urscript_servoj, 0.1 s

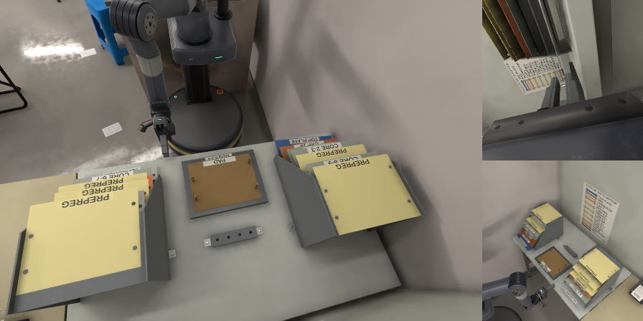R joints 31 79 93 -32 -83 94, 596 -186 33, 100 1 -2, -2 0 -100, 13. Torso joints 524. Base. Camera 1041 -71 798, -42 17 -89, 22 97 8
servoj([0.5402, 1.3868, 1.6293, -0.5542, -1.4449, 1.6361])
rq_move(225)
set_torso([0.524])
set_base([0.000, 0.000, 0.0000])

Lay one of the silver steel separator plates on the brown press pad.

servoj([0.6489, 1.3996, 1.5412, -0.6601, -1.4037, 1.6946])
